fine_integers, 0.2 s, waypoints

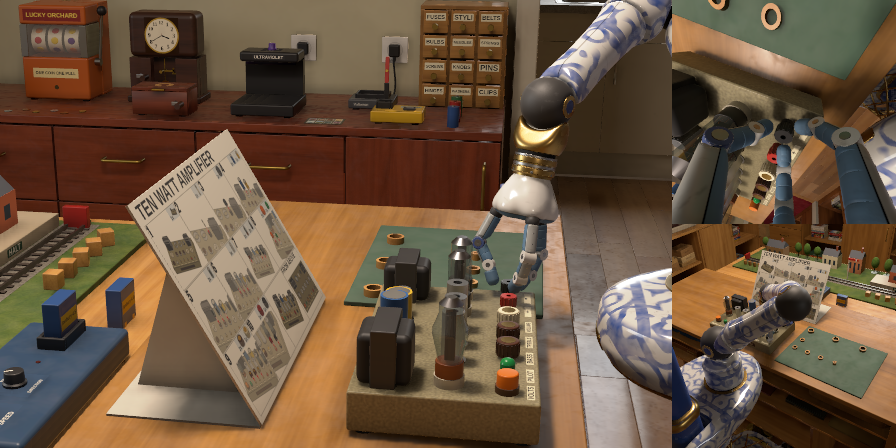R 354 23 83, 15 21 -97, -97 21 -11, 29, tips 0 -23 146, 20 11 146, -20 11 146. Base. Camera 341 1435 594, 17 -94 -30, -98 -18 0
35367,2266,8312,-18280,22328,1025,2936,0,-2268,14618,1973,1120,14627,-1963,1134,14644,0,0,0

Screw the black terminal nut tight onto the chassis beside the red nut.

35422,2347,7845,-19225,21445,838,2189,0,-1882,14619,1656,964,14625,-1645,979,14642,-8,-5,0
